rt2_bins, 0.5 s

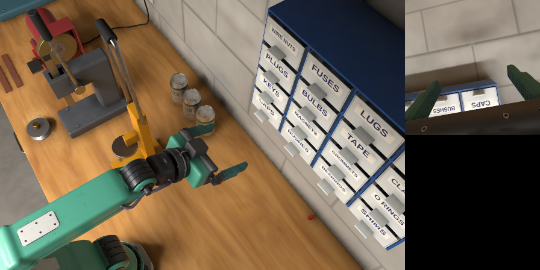R 341 0 432, 91 0 -41, -1 100 -3, 110. Camera 88 -299 1146, 28 43 -86, 83 -56 -1

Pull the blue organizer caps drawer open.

0 136 131 143 132 137 128 143
